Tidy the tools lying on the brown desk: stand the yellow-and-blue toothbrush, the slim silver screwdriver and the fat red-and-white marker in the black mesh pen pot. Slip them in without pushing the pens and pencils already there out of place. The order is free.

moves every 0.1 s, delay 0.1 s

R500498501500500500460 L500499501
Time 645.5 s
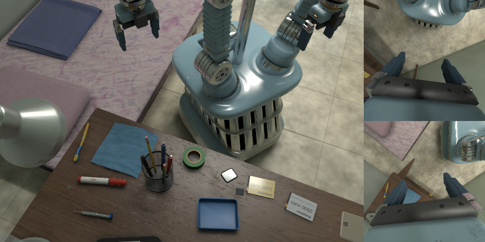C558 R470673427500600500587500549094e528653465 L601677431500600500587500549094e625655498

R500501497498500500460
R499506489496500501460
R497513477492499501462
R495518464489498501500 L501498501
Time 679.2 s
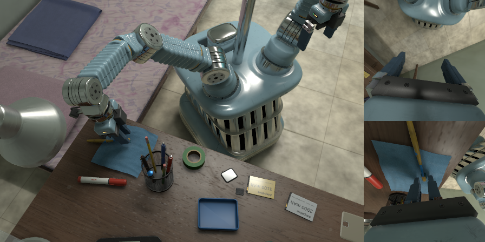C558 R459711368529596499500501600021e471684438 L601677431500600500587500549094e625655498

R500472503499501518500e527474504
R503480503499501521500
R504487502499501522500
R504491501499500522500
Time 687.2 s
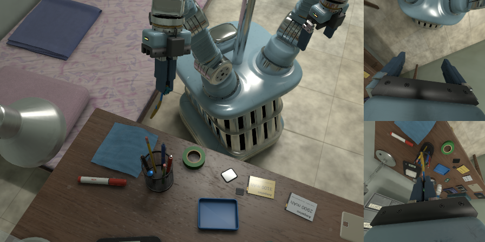C558 R492645361495583445586531539009e506661439 L601677431500600500587500549094e625655498

R507483482486508487500e505497506
R501490477487508488500e511494508
R495496474488509489500e514493510
R488508473490508490500e515493511
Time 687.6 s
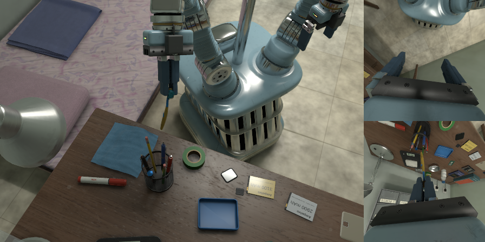C558 R494642354500574433594523526009e508660441 L601677431500600500587500549094e625655498

R482521475493508491500
R481527480496507493500
R487523487499504496500
R494513494500502498500
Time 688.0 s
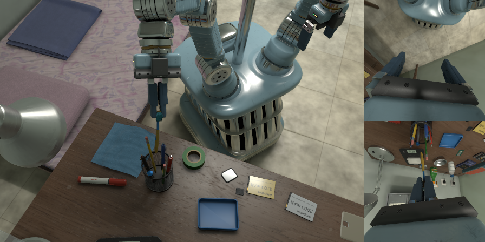C558 R488650345501569427598514515009e513658445 L601677431500600500587500549094e625655498

R498505499
R499500501
hold
hold
R501505500503500499500
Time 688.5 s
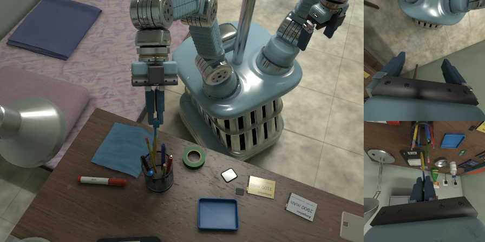C558 R486652343501569427598513514009e514657445 L601677431500600500587500549094e625655498

R500513498506500498500
R498528496509500496500
R497539496511500495500
R497543495512501494500
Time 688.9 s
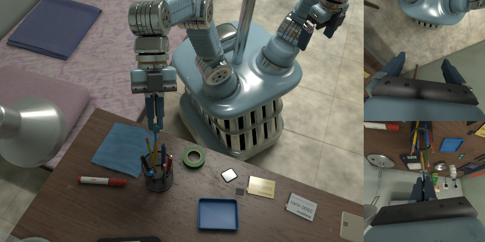C558 R486660342504575434599508515009e509659443 L601677431500600500587500549094e625655498

R497541493511501495500
R497535491510501496500
R498528490509500498500
R499523489508500499500
